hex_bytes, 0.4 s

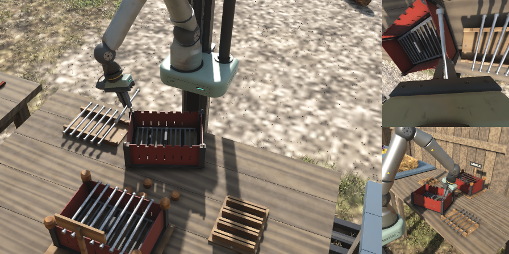R -213 1011 1201, 30 95 -12, -90 32 29, 8. Base. Camera 1189, 2 68 73, 100 -3 0

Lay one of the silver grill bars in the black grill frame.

7C639E98967A7D768AFFF800800800
